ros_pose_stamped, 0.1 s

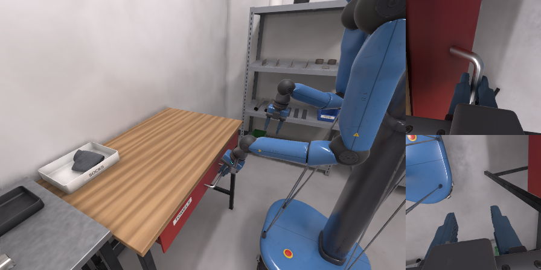R 306 -76 893, 14 0 -99, 99 1 14, 50. L 462 196 751, 50 1 -87, -87 -2 -50, 14. Base. Camera 192 825 1361, 44 -74 -50, -87 -49 -4
right_pose: {position: {x: 0.3059, y: -0.0765, z: 0.8931}, orientation: {x: 0.702, y: 0.709, z: 0.048, w: 0.048}}
right_gripper: {position: 0.0504}
left_pose: {position: {x: 0.4617, y: 0.1959, z: 0.7512}, orientation: {x: -0.691, y: 0.675, z: -0.182, w: 0.181}}
left_gripper: {position: 0.0140}
base: {forward: 0.0000, left: 0.0000, turn_left: 0.000}

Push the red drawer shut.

right_pose: {position: {x: 0.3061, y: -0.0766, z: 0.8929}, orientation: {x: 0.702, y: 0.709, z: 0.048, w: 0.048}}
left_pose: {position: {x: 0.4596, y: 0.1955, z: 0.7554}, orientation: {x: -0.690, y: 0.677, z: -0.181, w: 0.180}}
left_gripper: {position: 0.0273}
base: {forward: 0.0001, left: -0.0001, turn_left: -0.001}
